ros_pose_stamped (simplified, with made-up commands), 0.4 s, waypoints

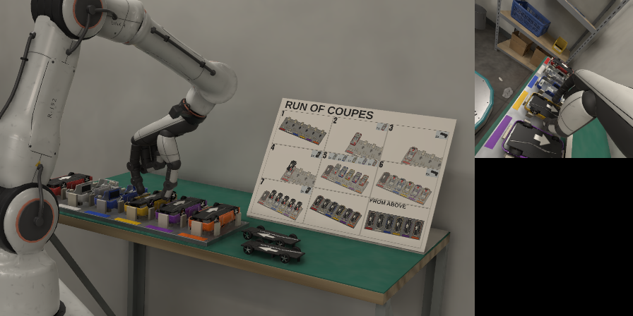R 448 285 56, -1 1 -100, -46 89 1, 30, tips 21 32 177, 21 102 177, 9 64 89, -14 61 80, -31 59 72. Base. Camera -260 -1224 497, 51 83 -21, 86 -51 5
pose: {position: {x: 0.4478, y: 0.2845, z: 0.0559}, orientation: {x: 0.235, y: -0.972, z: -0.006, w: 0.004}}
gripper: {position: 0.0303}
thumb: {thumb_x: 0.0209, thumb_y: 0.0317, thumb_z: 0.1765}
index: {index_x: 0.0208, index_y: 0.1023, index_z: 0.1774}
middle: {middle_x: 0.0092, middle_y: 0.0644, middle_z: 0.0888}
ring: {ring_x: -0.0142, ring_y: 0.0607, ring_z: 0.0797}
little: {little_x: -0.0310, little_y: 0.0591, little_z: 0.0720}
base: {forward: 0.0000, left: 0.0000, turn_left: 0.000}

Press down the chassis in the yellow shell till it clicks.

pose: {position: {x: 0.4607, y: 0.2596, z: 0.0715}, orientation: {x: 0.235, y: -0.970, z: 0.060, w: -0.012}}
gripper: {position: 0.0313}
thumb: {thumb_x: 0.0209, thumb_y: 0.0297, thumb_z: 0.1765}
index: {index_x: 0.0208, index_y: 0.1025, index_z: 0.1775}
middle: {middle_x: 0.0092, middle_y: 0.0607, middle_z: 0.1012}
ring: {ring_x: -0.0141, ring_y: 0.0593, ring_z: 0.0874}
little: {little_x: -0.0308, little_y: 0.0565, little_z: 0.0810}
base: {forward: 0.0001, left: 0.0000, turn_left: 0.000}
